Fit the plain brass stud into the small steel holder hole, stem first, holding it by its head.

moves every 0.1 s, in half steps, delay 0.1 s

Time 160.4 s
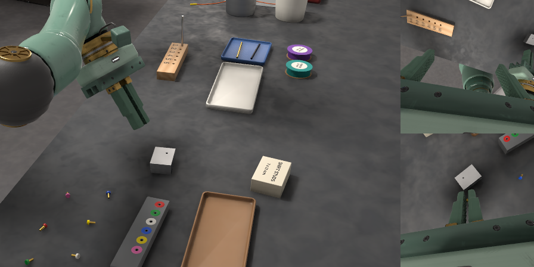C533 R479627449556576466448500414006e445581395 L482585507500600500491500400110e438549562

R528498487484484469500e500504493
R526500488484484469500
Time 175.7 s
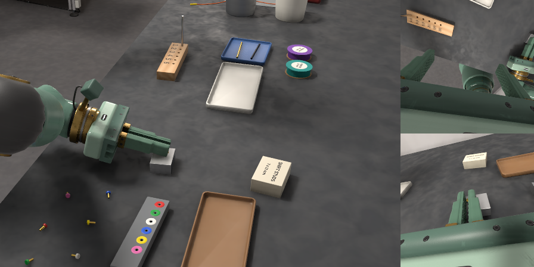C533 R489635445597524491491499400010e443586387 L482585507500600500491500400110e438549562

hold
R498490501
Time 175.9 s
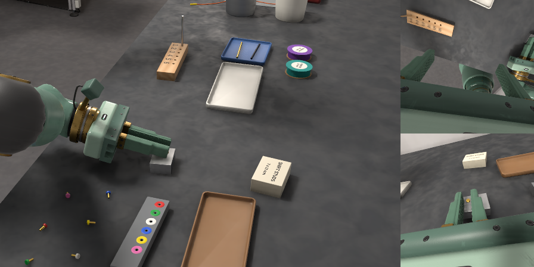C533 R489635445597525491491499400014e443586387 L482585507500600500491500400110e438549562

R497480502500500500530
R488462501e502482493
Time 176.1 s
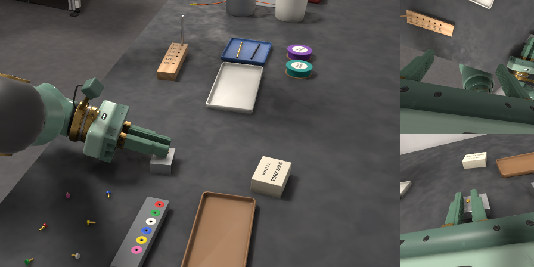C533 R489634445596525491491499400028e444585386 L482585507500600500491500400110e438549562

R476444501e502480489
R464438502e499490486
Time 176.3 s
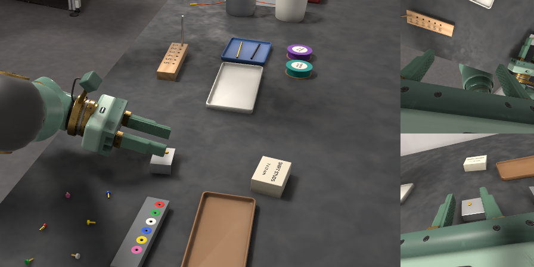C533 R487629445596525491491499400044e444583385 L482585507500600500491500400110e438549562

R461444502e496502488
R467460502e497510492
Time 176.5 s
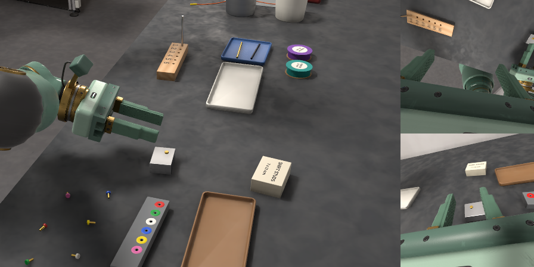C533 R483622445596525491491499400044e443583383 L482585507500600500491500400110e438549562

R475474504
R487488502
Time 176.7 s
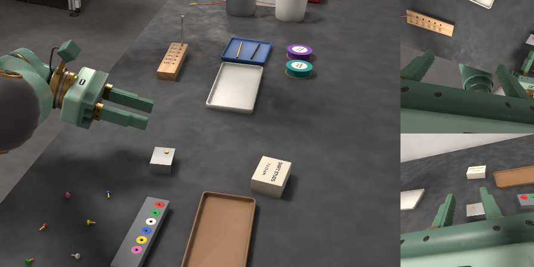C533 R479619446596525491492499400044e443584383 L482585507500600500491500400110e438549562

hold
hold
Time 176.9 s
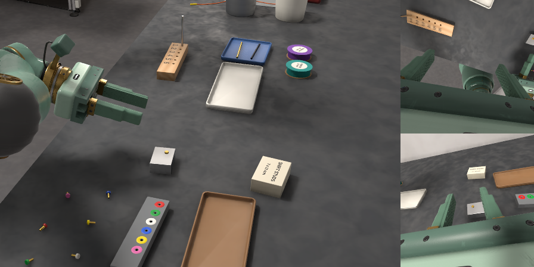C533 R478618446596525491491499400044e443585383 L482585507500600500491500400110e438549562

hold
hold
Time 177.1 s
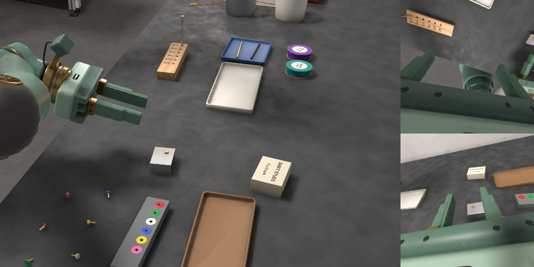C533 R478618446596525491491499400044e443585383 L482585507500600500491500400110e438549562

hold
hold
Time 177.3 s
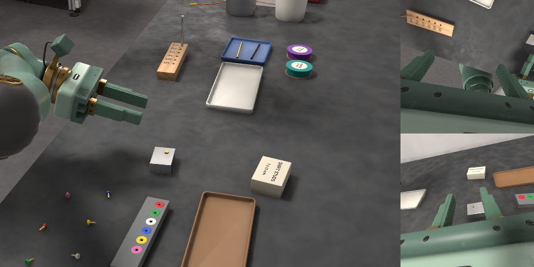C533 R478618446596525491491499400044e443585383 L482585507500600500491500400110e438549562

hold
hold
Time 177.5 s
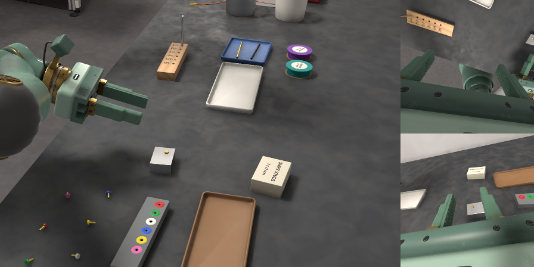C533 R478618446596525491491499400044e443585383 L482585507500600500491500400110e438549562

hold
hold
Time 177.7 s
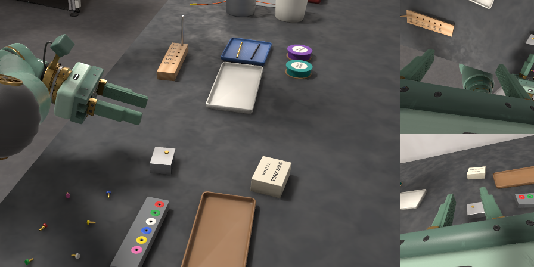C533 R478618446596525491491499400044e443585383 L482585507500600500491500400110e438549562

done
